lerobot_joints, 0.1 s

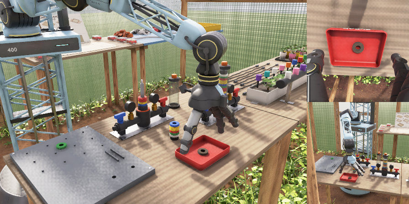R joints -19 76 27 44 -29 65 -65, 865 439 46, 0 -1 -100, -26 96 -1, 152, tips 0 -91 177, 30 124 157, 0 90 179, -30 125 157. Torso joints 520. Camera 1447 -19 459, -83 41 -37, 45 89 -2
{"j1.pos": -19.3, "j2.pos": 75.8, "j3.pos": 26.7, "j4.pos": 44.5, "j5.pos": -29.3, "j6.pos": 64.9, "j7.pos": -65.3, "grip.pos": 100, "thumb_x.pos": 0.0, "thumb_y.pos": -90.6, "thumb_z.pos": 176.7, "index_x.pos": 30.3, "index_y.pos": 124.3, "index_z.pos": 157.2, "middle_x.pos": 0.0, "middle_y.pos": 89.7, "middle_z.pos": 178.7, "ring_x.pos": -30.3, "ring_y.pos": 124.7, "ring_z.pos": 156.8, "t1.pos": 520.4}

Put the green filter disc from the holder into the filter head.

{"j1.pos": -18.8, "j2.pos": 74.9, "j3.pos": 26.7, "j4.pos": 46.1, "j5.pos": -29.3, "j6.pos": 64.2, "j7.pos": -65.1, "grip.pos": 100, "thumb_x.pos": 0.0, "thumb_y.pos": -89.6, "thumb_z.pos": 175.7, "index_x.pos": 30.3, "index_y.pos": 124.1, "index_z.pos": 158.0, "middle_x.pos": 0.0, "middle_y.pos": 86.7, "middle_z.pos": 177.7, "ring_x.pos": -30.3, "ring_y.pos": 124.2, "ring_z.pos": 157.0, "t1.pos": 520.5}
